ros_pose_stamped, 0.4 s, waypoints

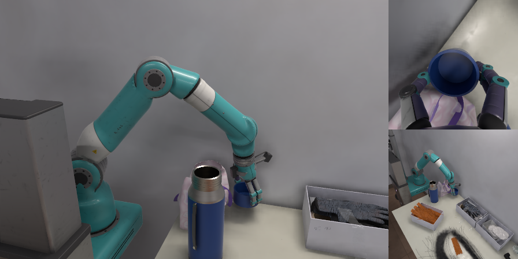R 275 -393 68, 25 -7 -96, -73 -67 -14, 71, tips 0 -43 122, 10 43 123, -10 43 123. Camera -531 -458 566, 90 26 -35, 27 -96 0
pose: {position: {x: 0.2750, y: -0.3925, z: 0.0676}, orientation: {x: -0.905, y: 0.404, z: -0.132, w: 0.018}}
gripper: {position: 0.0710}
thumb: {thumb_x: 0.0000, thumb_y: -0.0426, thumb_z: 0.1223}
index: {index_x: 0.0097, index_y: 0.0425, index_z: 0.1233}
middle: {middle_x: -0.0097, middle_y: 0.0432, middle_z: 0.1230}

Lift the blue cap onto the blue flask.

pose: {position: {x: 0.2204, y: -0.3932, z: 0.2216}, orientation: {x: -0.915, y: 0.380, z: -0.131, w: 0.023}}
gripper: {position: 0.0561}
thumb: {thumb_x: 0.0000, thumb_y: -0.0231, thumb_z: 0.1205}
index: {index_x: 0.0097, index_y: 0.0268, index_z: 0.1223}
middle: {middle_x: -0.0097, middle_y: 0.0264, middle_z: 0.1221}
